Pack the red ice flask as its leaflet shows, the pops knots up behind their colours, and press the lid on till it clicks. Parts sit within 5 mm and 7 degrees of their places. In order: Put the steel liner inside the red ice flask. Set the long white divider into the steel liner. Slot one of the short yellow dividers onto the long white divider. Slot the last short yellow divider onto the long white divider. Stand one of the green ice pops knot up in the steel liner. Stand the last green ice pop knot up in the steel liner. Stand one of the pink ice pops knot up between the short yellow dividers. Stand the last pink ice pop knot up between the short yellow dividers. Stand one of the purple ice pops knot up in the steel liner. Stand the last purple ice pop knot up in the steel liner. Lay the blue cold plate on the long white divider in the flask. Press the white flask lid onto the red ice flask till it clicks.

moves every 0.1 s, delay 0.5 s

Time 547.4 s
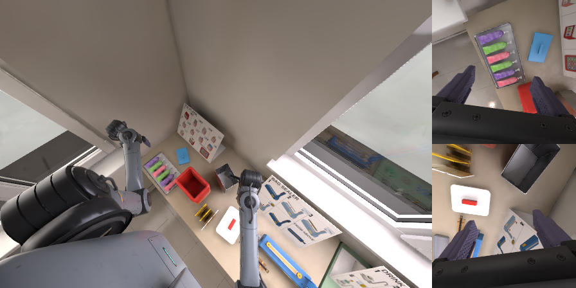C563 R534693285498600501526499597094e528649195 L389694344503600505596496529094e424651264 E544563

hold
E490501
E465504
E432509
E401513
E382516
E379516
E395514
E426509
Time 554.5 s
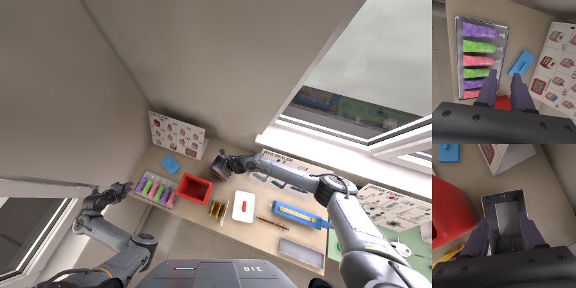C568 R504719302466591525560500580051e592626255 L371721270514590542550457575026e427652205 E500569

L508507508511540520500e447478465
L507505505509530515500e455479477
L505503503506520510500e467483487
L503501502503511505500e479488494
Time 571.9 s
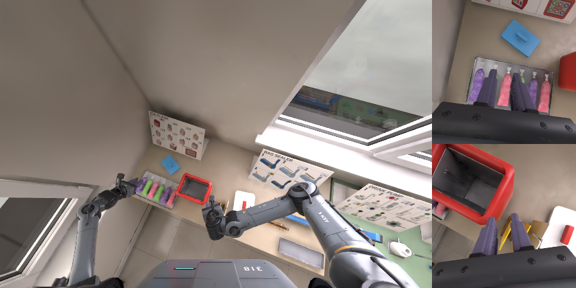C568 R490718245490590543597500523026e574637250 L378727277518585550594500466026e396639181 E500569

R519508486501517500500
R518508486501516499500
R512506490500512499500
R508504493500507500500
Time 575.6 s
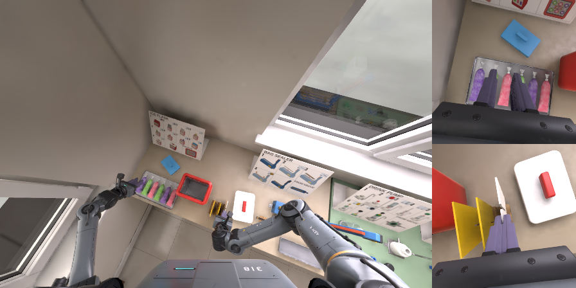C568 R507738231515589543595500467002e570644238 L378727277518585550594500466026e396639181 E500569

R494449505500494500500e503485521
R490451507501491500500e506487516
R486455511501488500500e505489512
R483464514500485500500e504491509
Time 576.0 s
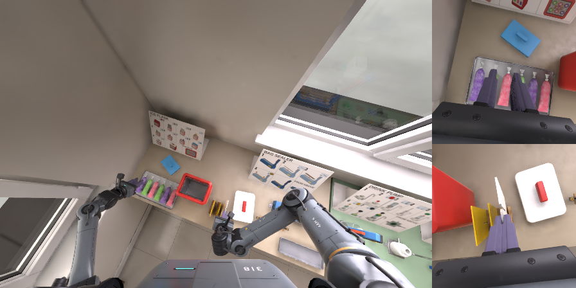C568 R507720232513589543595500470002e571638250 L378727277518585550594500466026e396639181 E500569

R482473515500483500500
R481481515500482500500
R481486514500482500500
R481489513501482500500
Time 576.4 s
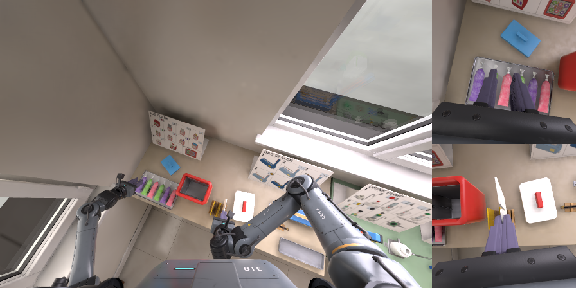C568 R503697235508589545598500481002e573631257 L378727277518585550594500466026e396639181 E500569

R481491514501482501500
R481494514500482501500
R481497513499482500500
R481499513500482500500
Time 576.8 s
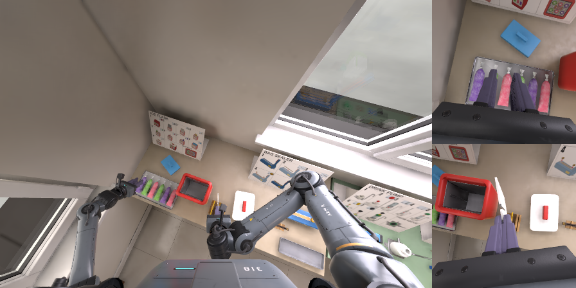C568 R495687241497589545600500507002e577630258 L378727277518585550594500466026e396639181 E500569

R481499513500482501500
R481499514500482501500
R481500513501482501500
R481500513501482501500
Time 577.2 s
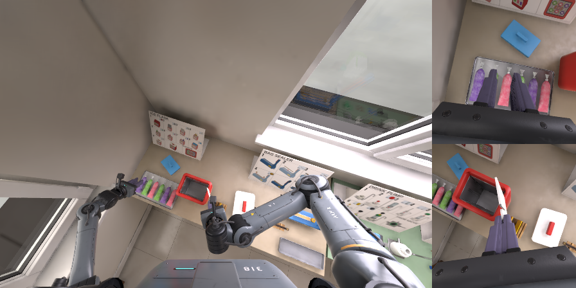C568 R487683247485589543594500534002e581634251 L378727277518585550594500466026e396639181 E500569

R481499514501482500500
R482500512500482500500
R482500514500483500500
R483500513500483500500e457509462
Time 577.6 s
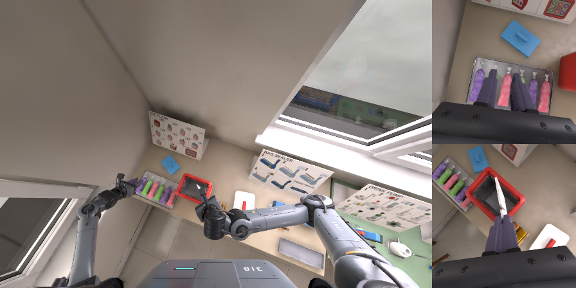C568 R479683253474589536581500558002e583643233 L378727277518585550594500466026e396639180 E500569

R483499513500483500500e454505474
R485500512500484500500e454501482
R487501508500486500500e460499490
R492503506500491500500e478499500
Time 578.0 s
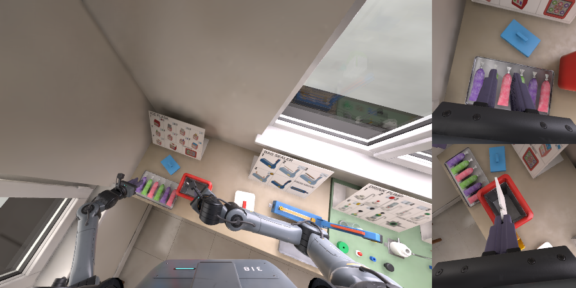C569 R471683259465589528562500578002e570651208 L378727277518585550594500466026e396639181 E500569

R496506503500496500500e494500505
R499505501e501500506
R500503500500499500500e502500505
hold
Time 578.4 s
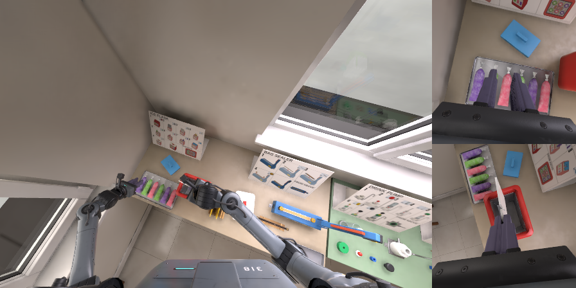C568 R463683264458589519541500591002e551652200 L378727277518585550594500466026e396639180 E500569

hold
hold
R499509499
R499518499e521501523
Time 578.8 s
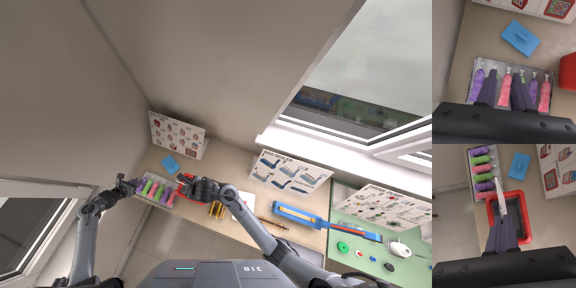C568 R462685266457589516535500594002e550652202 L378727277518585550594500466026e396639181 E500569

R501520500e524500528
R501517500e519499523
R500514499e513498517
R500510500e509498513
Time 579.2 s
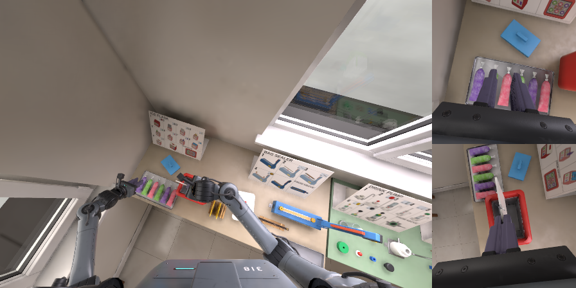C568 R462686266457589516534500594002e552652204 L378727277518585550594500466026e396639181 E500569

R500506500e506498510
Re504499507
R500500500
R500500500
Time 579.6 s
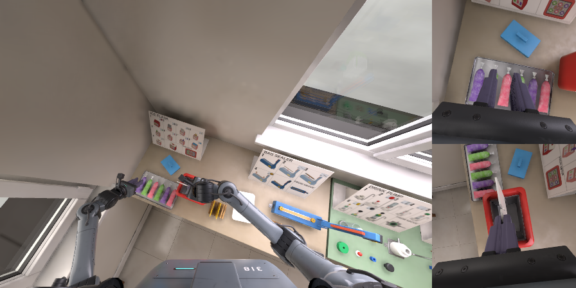C568 R462694265457589516534500594002e560651214 L378727277518585550594500466026e396639180 E500569

hold
hold
R500505500
R500511500e507497512
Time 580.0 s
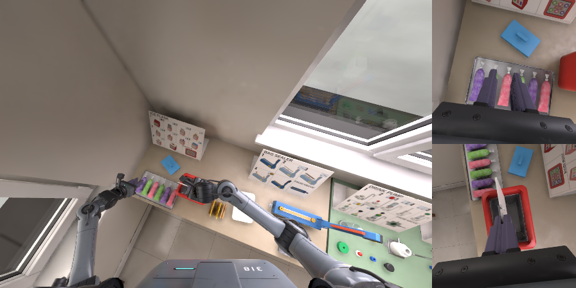C568 R462696265457589516535500594002e562651218 L378727277518585550594500466026e396639180 E500569

R500512501e508496515
R501509501e507497512
R500506500
R500504500 L500500500
hold
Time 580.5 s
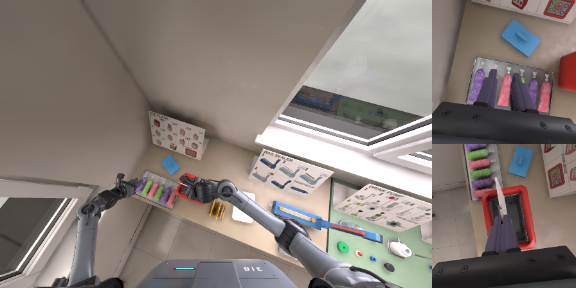C568 R462698265457589516534500594002e564650220 L378727277518585550594500466026e396639180 E500569

R500500500
hold
hold
R500510500
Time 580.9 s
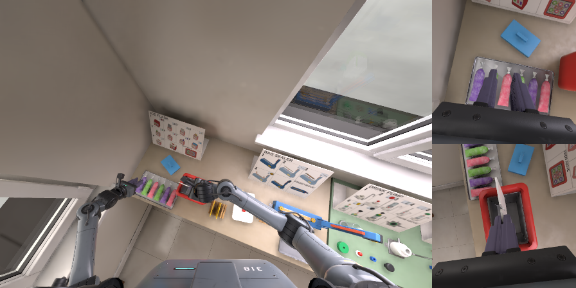C568 R462702265457589516534500594002e566649223 L378727277518585550594500466026e396639180 E500569

R500522500
R500533500
R500540500e503495516
R500544500e499495516
R500543500e495495516
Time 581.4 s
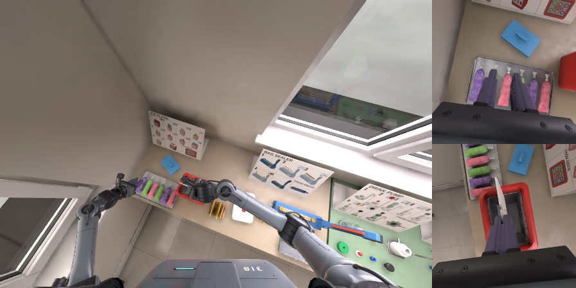C568 R462704265457589516534500594002e566649224 L378727277518585550594500466026e396639181 E500569

R500539499e491497512
R501533500
R500523500
R500513499
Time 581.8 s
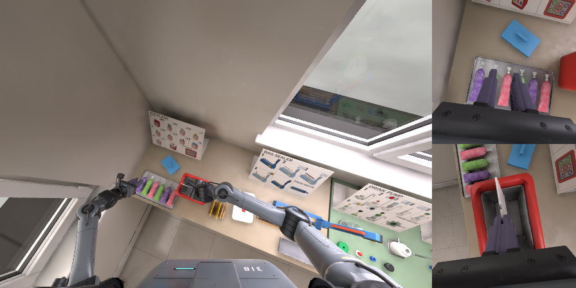C569 R462720266458589516534500594002e566647230 L378727277518585550594500466026e396639181 E500569

R500506500
R500503500e499499504
Re500499505
hold
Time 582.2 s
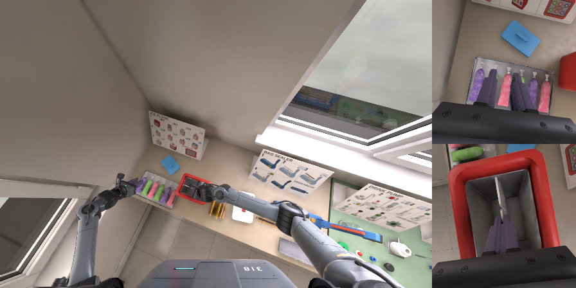C568 R462735265457589516534500594002e562647233 L378727277518585550594500466026e396639181 E500569

hold
R500501500500500500524
hold
hold
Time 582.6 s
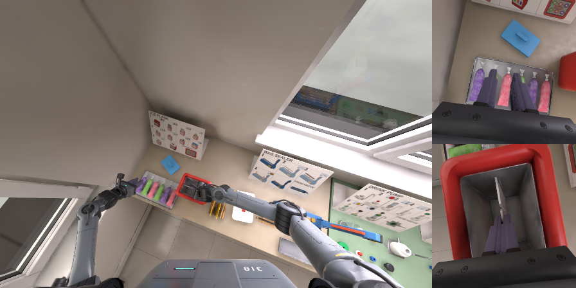C568 R462737266457589516534500594002e562647234 L378727278518585550594500466026e396639181 E500569

hold
hold
hold
hold
hold
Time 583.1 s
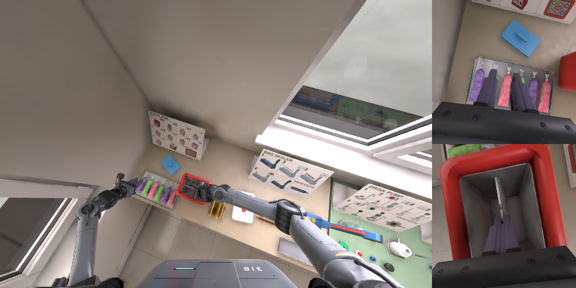C568 R462737266457589516534500594010e562647234 L378727277518585550594500466026e396639181 E500569

R500493500
R500486500
R501481500
R501478500
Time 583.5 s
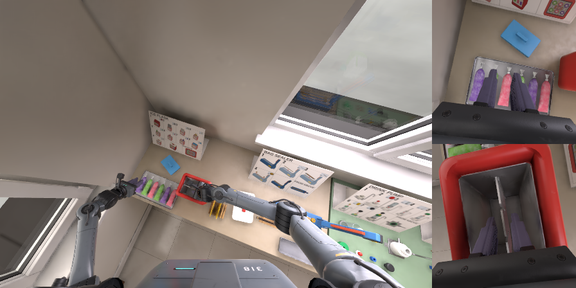C568 R462737266457589516534500594026e562647234 L378727277518585550594500466026e396639181 E500569

R500472500
R501469500
R508477500500503500500
R517488500500506500500e518500490
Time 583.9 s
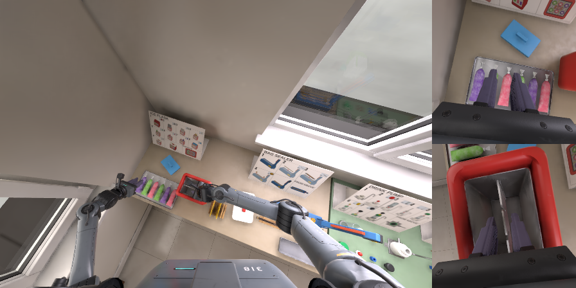C568 R462732265457589516534500594026e564646235 L378727277518585550594500466026e396639181 E500569

R531494498500511501500e530499484
R543494498501515501500e541495483
R551494498502517501500e546491482
R552493499502518502500e545487482
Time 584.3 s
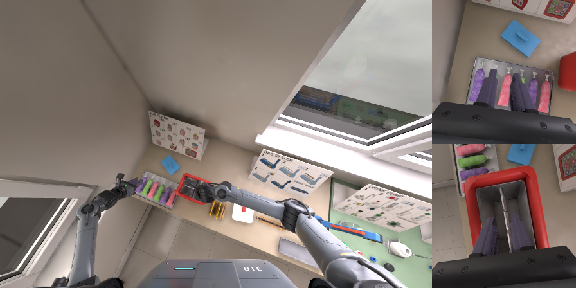C568 R463720266457589517536500593026e569645235 L378727278518585550594500466026e396639181 E500569

R552494498502518502500e543485482
R552494498501518501500e539483482
R553493498501519501500e537482481
R553493499502519502500
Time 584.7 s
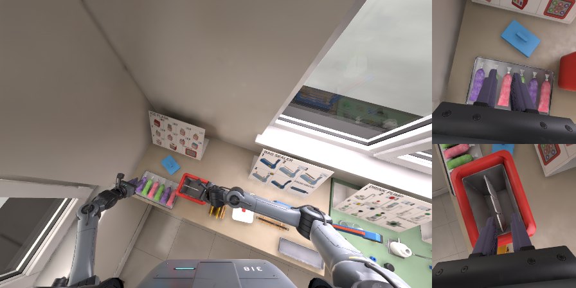C568 R480717265461588526554499584026e586643227 L378727277518585550594500466026e396639181 E500569

R552494498502518501500
R549494498502516501500
R536496499501512501500
R523498500501508500500
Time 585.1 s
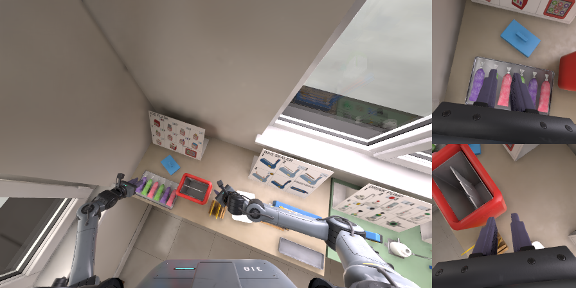C568 R504714264468587538576500566026e603636219 L378727277518585550594500466026e396639181 E500569

R511498501501505500500
R505499499
hold
hold
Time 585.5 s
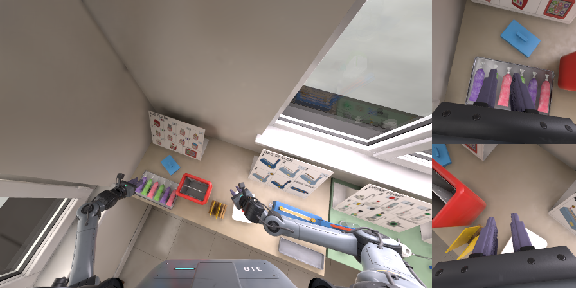C568 R524711263476585546589500546026e615628213 L378727277518585550594500466026e396639181 E500569

hold
B498503498
B492511493
B485523486
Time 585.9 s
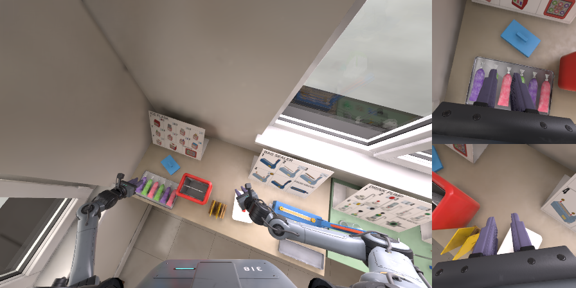C568 R527710263478585548591500542026e617626212 L378727277518585550594500466026e396639181 E500569

R497501498 B478535479
B473543475
B469548472
B468550470
B470549471
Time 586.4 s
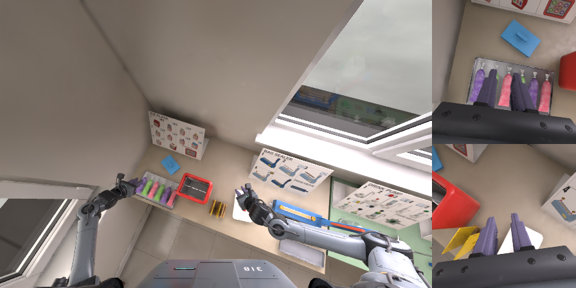C568 R527710266478585548591500542026e615626214 L378727282519585550594500465026e394639184 E500569

R500500501 B473544474
B478535479
B485524485
B492512493
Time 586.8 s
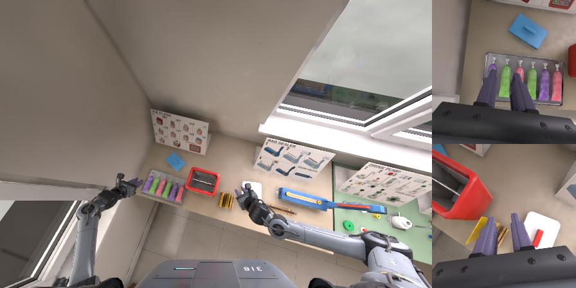C570 R528716254479585548591500541026e616632201 L379732272519585549593500464026e395645175 E500569

hold
hold
hold
hold
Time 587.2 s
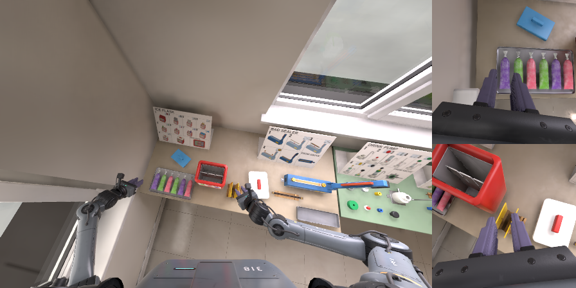C568 R529708262478585548591500542026e619624211 L381724278518585549594500465026e398637181 E500569

hold
hold
R500501500 L500501500
R500506500e500506500 L500506500e500506500
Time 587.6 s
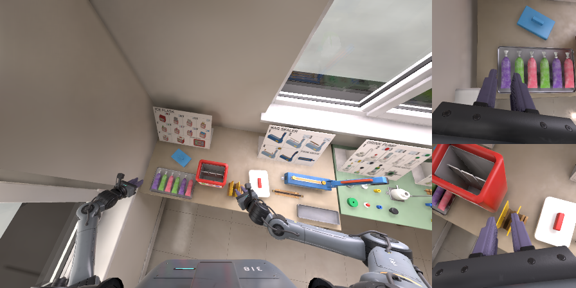C568 R533712265478585548590500543026e622628214 L384729279518585550594500466026e402641182 E500569

R500513500e500513500 L500513500e500513500
R500517500e500518500 L500517500e500518500
R500515500e500516500 L500515500e500516499
R500508500e500509500 L500508500e500509499
L500502500
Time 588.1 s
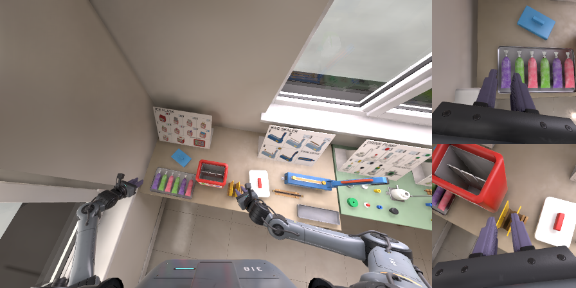C568 R532714265477585548590500543026e622629214 L383730278518585550594500466026e402642182 E500569

hold
hold
hold
R498501502499503500500
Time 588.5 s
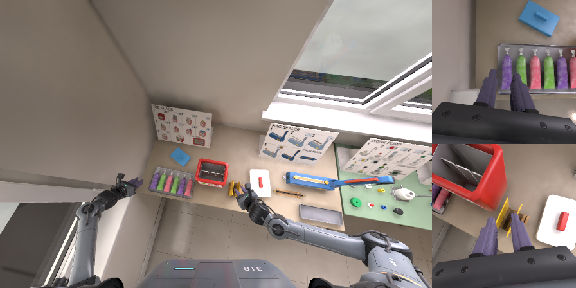C569 R531712268477585548590500543026e621628217 L382728281518585550594500466026e400640185 E500569

R497501505499507500500
R496501508499511500500
R495501509498514500500
R494502511498516499500
R494502512498517499500
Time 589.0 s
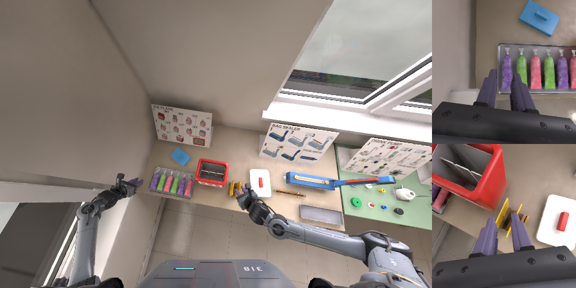C569 R533711265478585548591500542026e623627214 L384727277518585550594500467026e403640181 E500569

R494502511497517500500
R495502511497516500500
R495501510498515499500
R494501509498514499500
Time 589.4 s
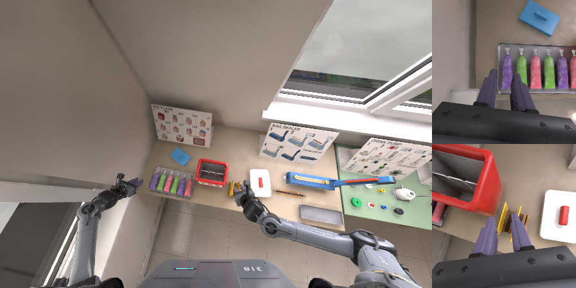C569 R531712269488586549597501523026e616634214 L384727277518585550594500467026e403640181 E500569

R495504507498512499500
R497508505499508500500
R499511503500504500500
R501513501
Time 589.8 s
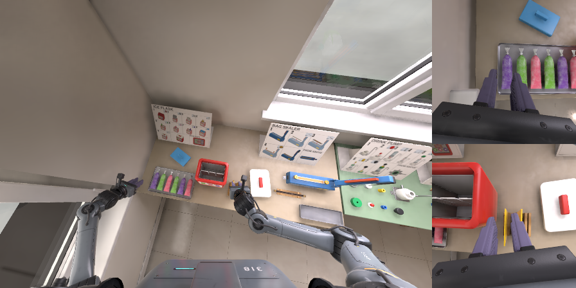C569 R528713273500588547600501498026e606640217 L384727277518585550594500467026e403640181 E500569

R500510500
R500505500
hold
hold
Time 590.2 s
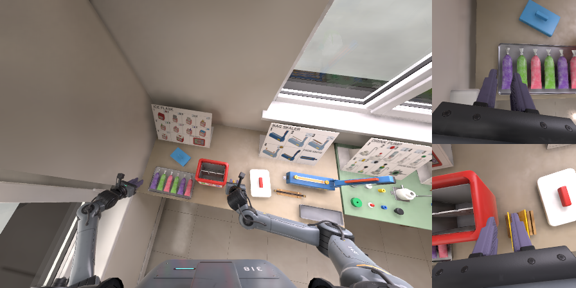C569 R527716276507589545599500485026e599643218 L384727277518585550594500467026e403640181 E500569

hold
R501508499
R502517499
R501521499
